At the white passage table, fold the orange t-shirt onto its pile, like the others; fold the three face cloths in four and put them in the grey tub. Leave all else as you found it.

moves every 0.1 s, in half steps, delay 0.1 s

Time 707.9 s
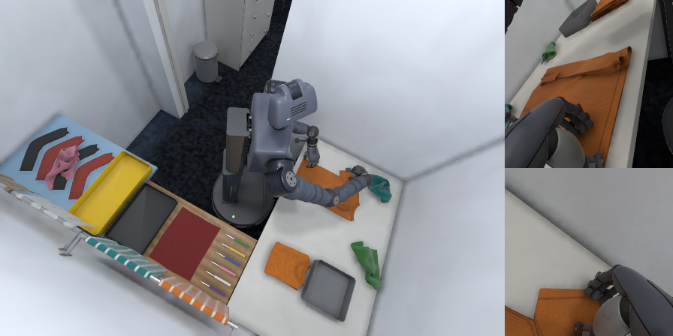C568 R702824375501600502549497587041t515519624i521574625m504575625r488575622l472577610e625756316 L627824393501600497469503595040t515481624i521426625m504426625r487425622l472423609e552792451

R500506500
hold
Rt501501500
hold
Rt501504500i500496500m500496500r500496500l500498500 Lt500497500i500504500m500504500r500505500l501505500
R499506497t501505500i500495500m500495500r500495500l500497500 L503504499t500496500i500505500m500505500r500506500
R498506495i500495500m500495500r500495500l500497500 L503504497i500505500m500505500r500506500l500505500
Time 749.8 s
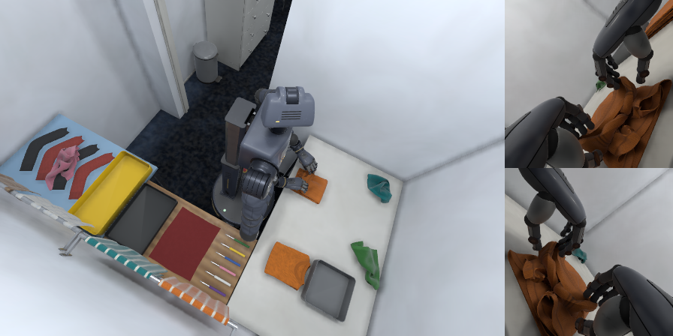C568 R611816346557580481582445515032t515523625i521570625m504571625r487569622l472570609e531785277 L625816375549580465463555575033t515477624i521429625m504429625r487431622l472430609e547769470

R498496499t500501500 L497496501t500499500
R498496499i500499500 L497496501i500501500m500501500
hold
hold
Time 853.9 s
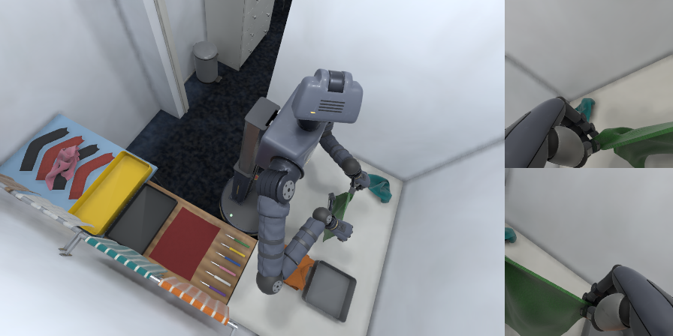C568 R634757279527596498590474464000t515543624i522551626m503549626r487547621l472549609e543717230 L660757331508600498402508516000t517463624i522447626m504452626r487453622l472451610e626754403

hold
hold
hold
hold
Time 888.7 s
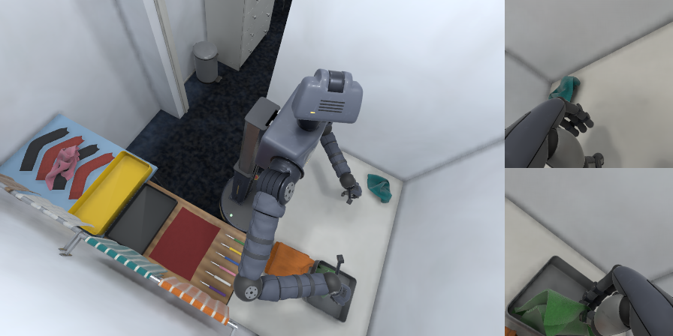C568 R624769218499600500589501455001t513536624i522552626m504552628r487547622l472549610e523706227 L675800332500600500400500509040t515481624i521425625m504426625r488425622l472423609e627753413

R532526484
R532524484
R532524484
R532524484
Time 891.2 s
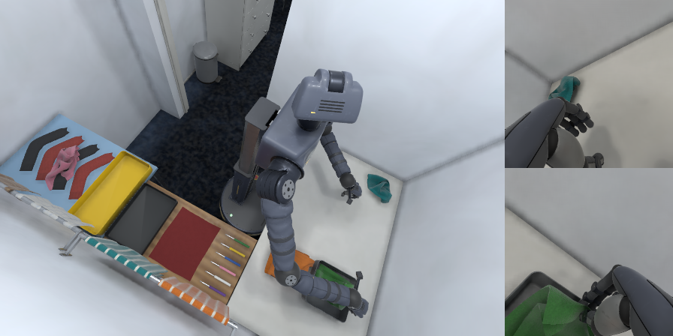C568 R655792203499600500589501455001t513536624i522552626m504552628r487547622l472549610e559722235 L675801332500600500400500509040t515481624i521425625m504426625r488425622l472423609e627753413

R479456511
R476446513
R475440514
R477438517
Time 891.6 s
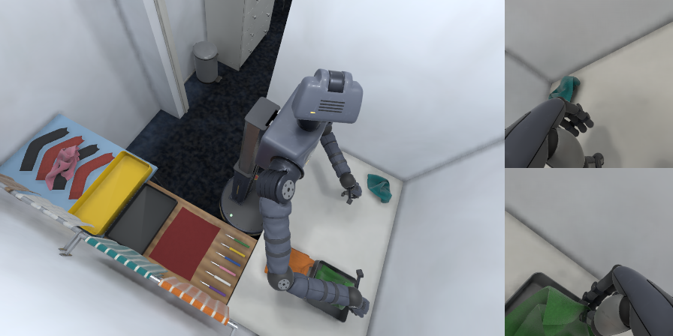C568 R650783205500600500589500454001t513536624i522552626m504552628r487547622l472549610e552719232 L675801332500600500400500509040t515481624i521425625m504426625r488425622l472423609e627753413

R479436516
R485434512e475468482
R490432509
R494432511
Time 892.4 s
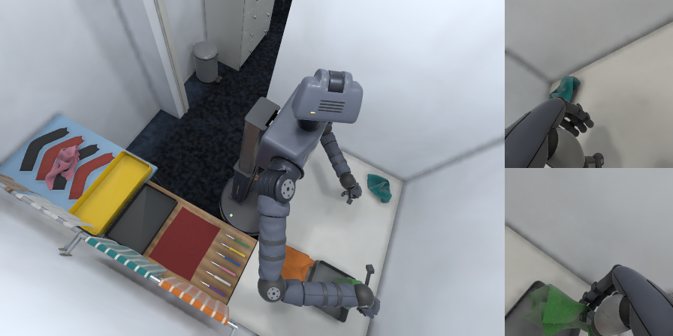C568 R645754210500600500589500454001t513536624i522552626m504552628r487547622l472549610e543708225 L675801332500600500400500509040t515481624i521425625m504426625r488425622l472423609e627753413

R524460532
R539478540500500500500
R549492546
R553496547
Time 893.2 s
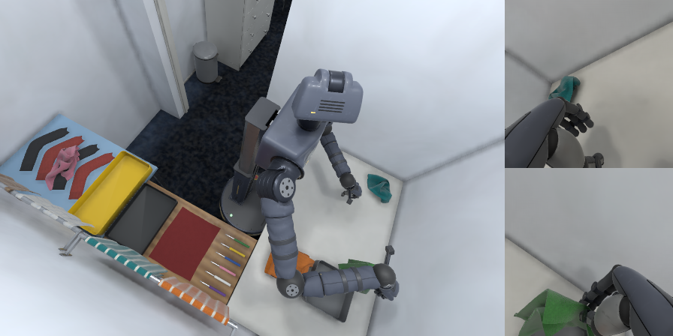C568 R661745227499600500589501455001t513536624i522552626m504552628r487547622l472549610e560709228 L675800332500600500400500509040t515481624i521425625m504426625r488425622l472423609e627753413

R550500548
R548500550
R545502551
R543506552
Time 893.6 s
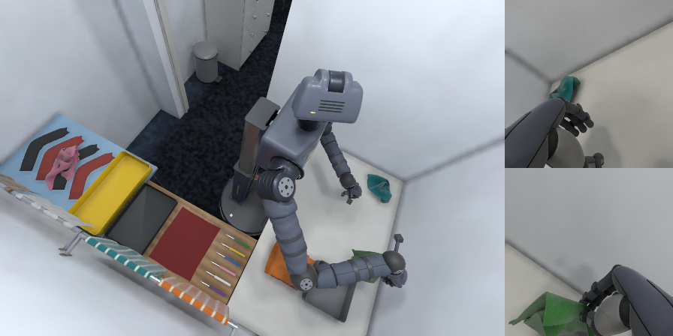C568 R672744238500600500589500455001t513536624i522552626m504552628r487547622l472549610e572711233 L675801332500600500400500509040t515481624i521425625m504426625r488425622l472423609e627753413

R543508552
R543514552
R543518552
R540522553e539504532
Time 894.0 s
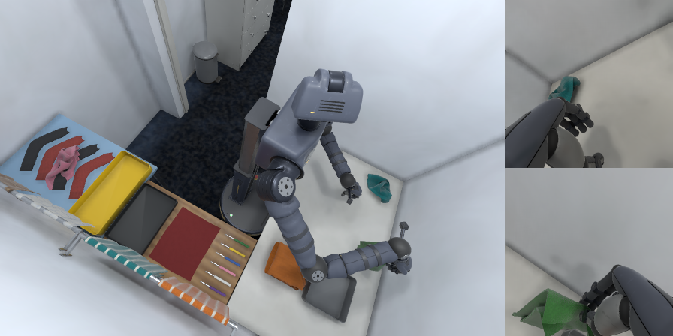C568 R682747250499600500589501455001t513536624i522552626m504552628r487547622l472549610e583712240 L675800332500600500400500509040t515481624i521425625m504426625r488425622l472423609e627753413

R536522552
R532522546
R526520539
R519516528
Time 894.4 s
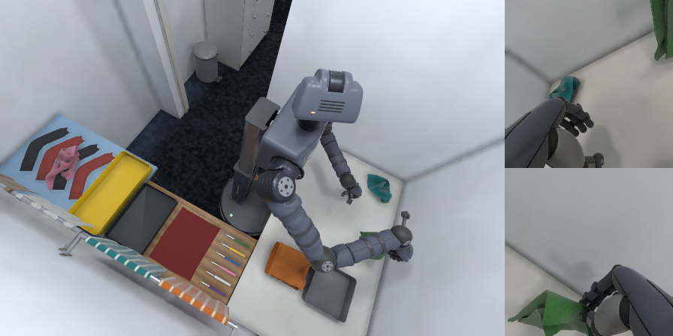C568 R690752261499600500589500455001t513536624i522552626m504552628r487547622l472549610e591714248 L675801332500600500400500509040t515481624i521425625m504426625r488425622l472423609e627753413

R514510520
R507506511
hold
hold
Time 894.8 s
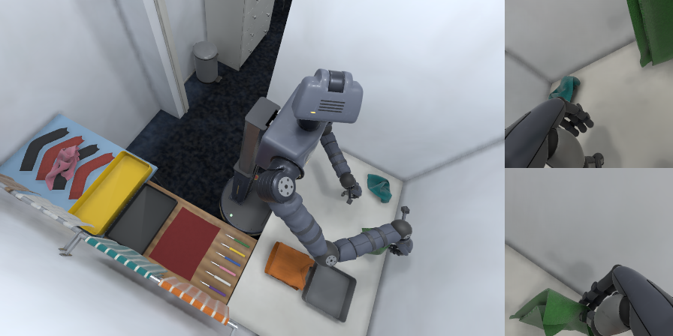C568 R693754266500600500589500455001t513536624i522552626m504552628r487547622l472549610e595715252 L675801332500600500400500509040t515481624i521425625m504426625r488425622l472423609e627753413

hold
hold
hold
hold
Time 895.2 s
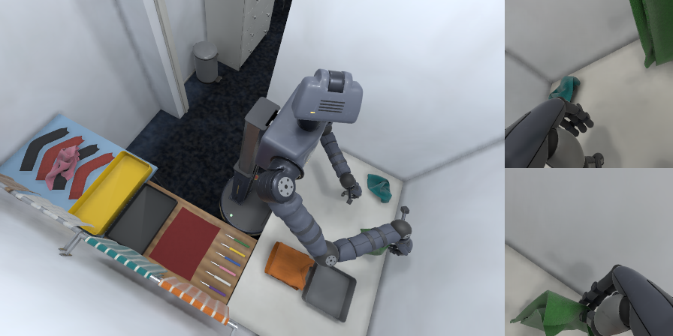C568 R693754266500600500589500455001t513536624i522552626m504552628r487547622l472549610e595715252 L675800332500600500400500509040t515481624i521425625m504426625r488425622l472423609e627753413

hold
hold
hold
hold
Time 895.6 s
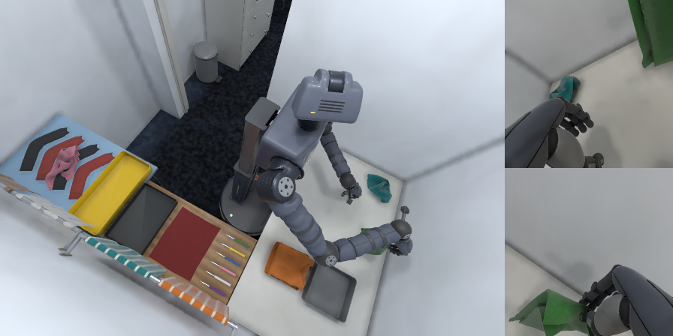C568 R693754266500600500589500455001t513536624i522552626m504552628r487547622l472549610e595715252 L675801332500600500400500509040t515481624i521425625m504426625r488425622l472423609e627753413

R497506503
R493514506
R485522512
R479526518
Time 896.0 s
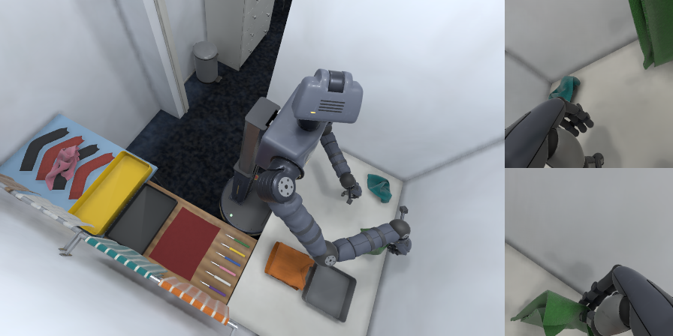C568 R693756266500600500589500455001t513536624i522552626m504552628r487547622l472549610e594716252 L675801332500600500400500509040t515481624i521425625m504426625r488425622l472423609e627753413

R469528521
R462530522
R458528523
R457522525e470516489
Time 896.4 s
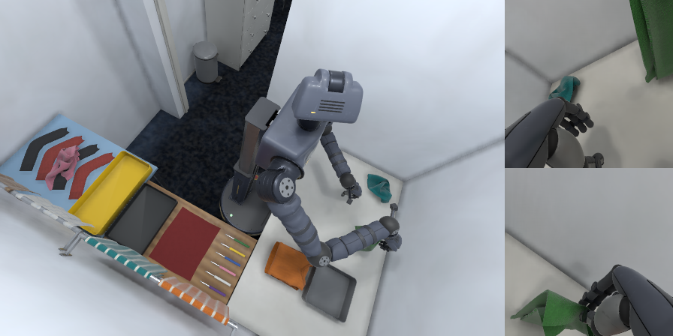C568 R686762270500600500589500455001t513536624i522552626m504552628r487547622l472549610e589721251 L675801332500600500400500509040t515481624i521425625m504426625r488425622l472423609e627753413

R456520522
R455518524
R453520523
R453518523
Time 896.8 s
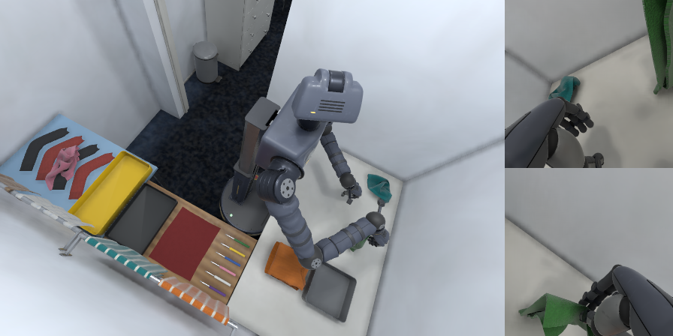C568 R676767276500600500589500455001t513536624i522552626m504552628r487547622l472549610e582725249 L675801332500600500400500509040t515481624i521425625m504426625r488425622l472423609e627752413

R455520524
R457524525
R458528521
R460530522e474514497
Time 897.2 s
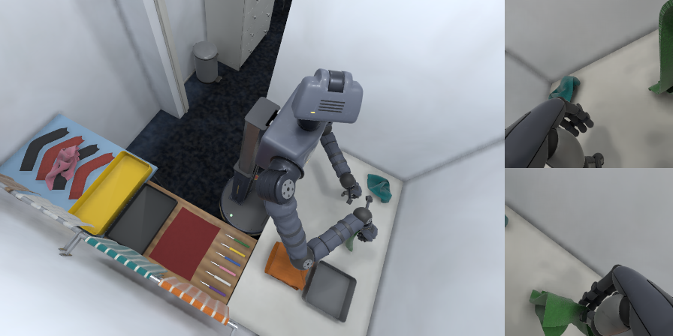C568 R666772281500600500589500455001t513536624i522552626m504552628r487547622l472549610e576729248 L675801332500600500400500509040t515481624i521425625m504426625r488425622l472423609e627753413

R461532520
R461536518
R465536519
R465538519
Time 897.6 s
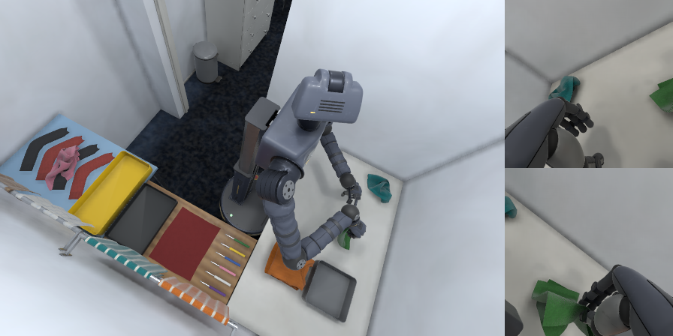C568 R657779285500600500589500454001t513536624i522552626m504552628r487547622l472549610e569733248 L675801332500600500400500509040t515481624i521425625m504426625r488425622l472423609e627753413

R465538519
R465538519
R463540518
R464540517e475512504
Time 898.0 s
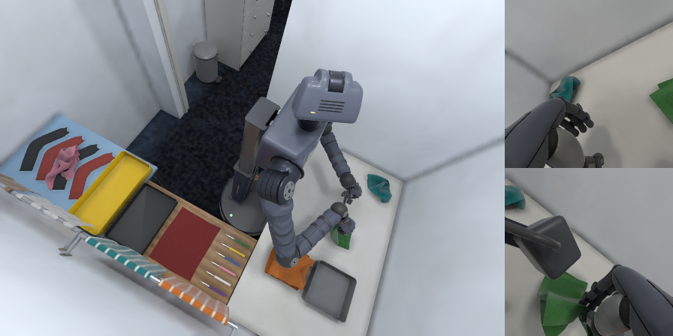C568 R650787289500600500589500455001t513536624i522552626m504552628r487547622l472549610e564737250 L675800332500600500400500509040t515481624i521425625m504426625r488425622l472423609e627753413

R465538519499500497500e475512506
R465536519498500495500e471514509
R463538518496500492500
R463540518495502490500
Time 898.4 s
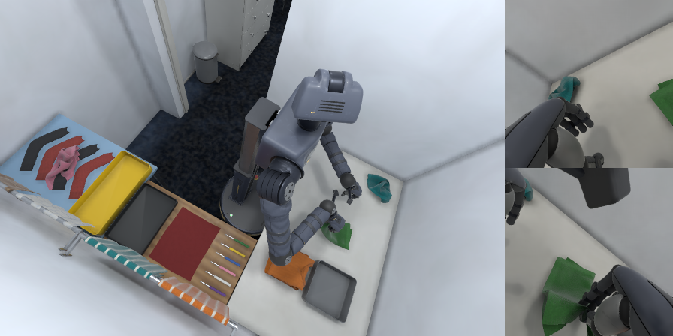C568 R642796293502600499589498455001t513536624i522552626m504552628r487547622l472549610e558740252 L675800332500600500400500509040t515481624i521425625m504426625r488425622l472423609e627753413

R463540518495502490500
R465538519495500490500
R463538518493500489500
R463540518494500487500
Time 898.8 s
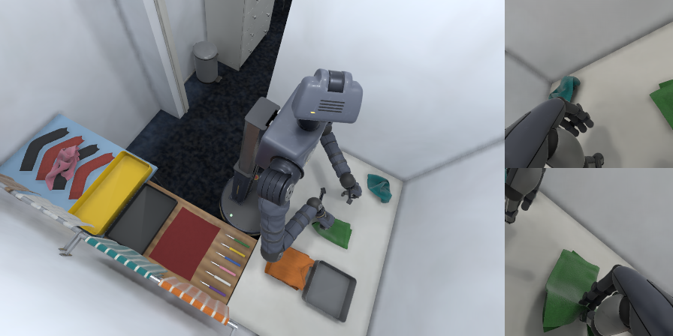C568 R634805297510599495588489455001t513536624i522552626m504552628r487547622l472549610e550744255 L675800332500600500400500509040t515481624i521425625m504426625r488425622l472423609e627753413

R463540520493500485500e470514519
R463538520491500484500e473514520
R468532518491500484500
R471528515493500485500t509545473i496472485
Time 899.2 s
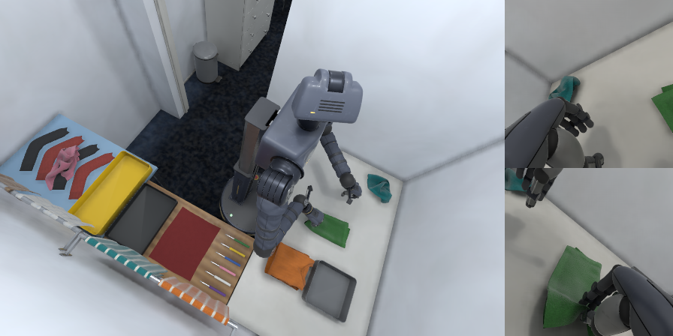C568 R626813301521597489587477456001t513537624i522552626m504553628r487547622l472549610e543747260 L675801332500600500400500509040t515481624i521425625m504426625r488425622l472423609e627753413

R481518510494500487500
R490508505495500492500
hold
hold
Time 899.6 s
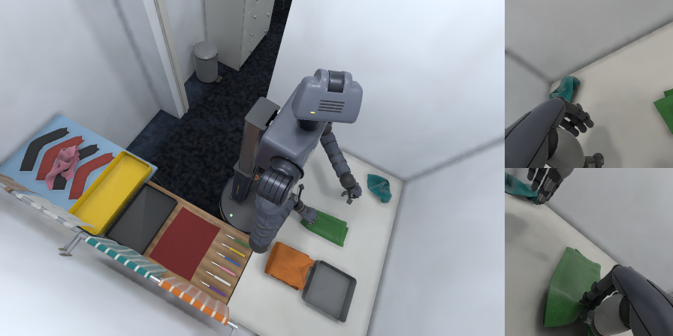C568 R622817303530594485584466457001t513537624i522553626m504553628r487547622l472549610e539749263 L675800332500600500400500509040t515481624i521425625m504426625r488425622l472423609e627753413

R500500500
R500500500501500498500
hold
hold
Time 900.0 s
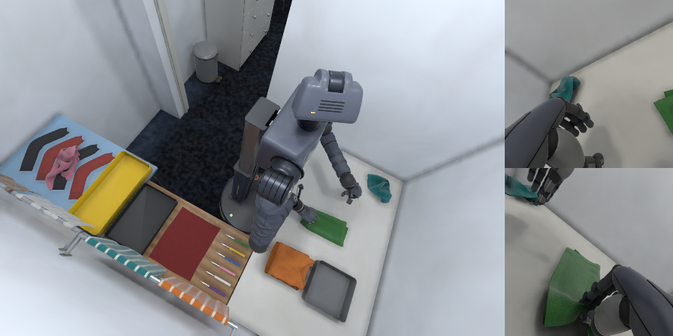C568 R622817303531594485584466458001t513537624i522553626m504553628r487547622l472549610e539750263 L675801332500600500400500509040t515481624i521425625m504426625r488425622l472423609e627753413

hold
L501500496500506500500
L500502494500512500500
L500502489500518500500
L501502485500524500500
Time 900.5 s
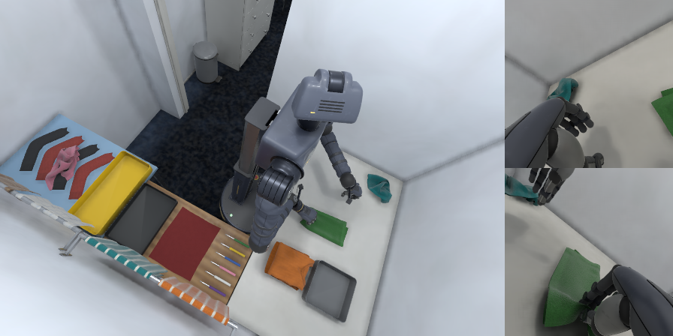C568 R622817303531594485584466458001t513537624i522553626m504553628r487547622l472549610e539750263 L675801332500600500401500513040t515481624i521425625m504426625r488425622l472423609e627752413

L500504483500530500500
L501506481500534500500
L501508481500534500500
L502508482500534500500e530482511
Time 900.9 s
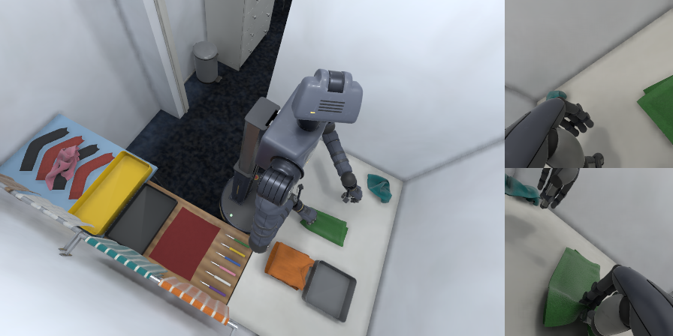C568 R622817303531594485584466457001t513537624i522553626m504553628r487547622l472549610e539750263 L676802328500600500406500535040t515481624i521425625m504426625r488425622l472423609e631750415

L502506482500534500500
L502506482497536501500
L501508481497536501500
L501506481500534500500
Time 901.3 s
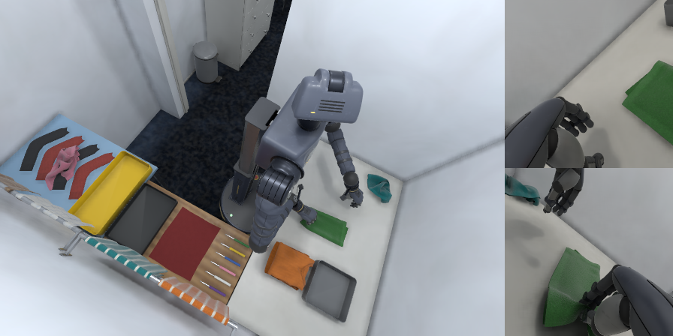C568 R622817303531594485584466458001t513537624i522553626m504553628r487547622l472549610e539749263 L676803324500600500419500558040t515481624i521425625m504426625r488425622l472423609e638747417

L500508483500534500500
L500508483500534500500
L500508483500534500500
L500508483499536502500
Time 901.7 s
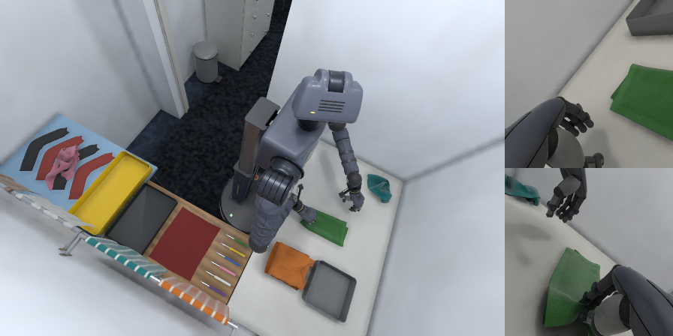C568 R622817303531594485584466457001t513537624i522553626m504553628r487547622l472549610e539749263 L676805320500600500437500578040t515481624i521425625m504426625r488425622l472423609e644743416

L501510485499536502500
L501510485500534500500
L500510483498534499500
L501512481497534501500
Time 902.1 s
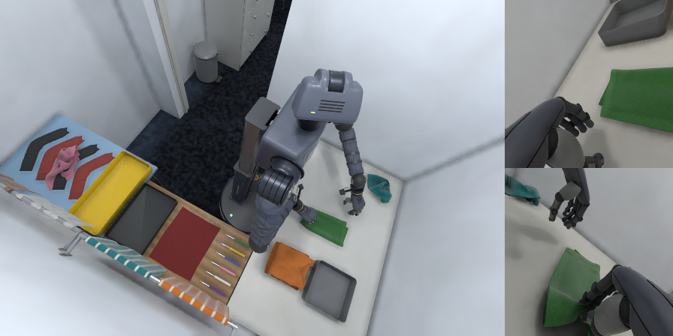C568 R622817303531594485584466457001t513537624i522553626m504553628r487547622l472549610e539749263 L676807316500600500461500592040t515481624i521425625m504425625r488425622l472423609e651738414

L501518479496534500500
L500520477494536500500
L499522478496536500500
L499524478496534500500
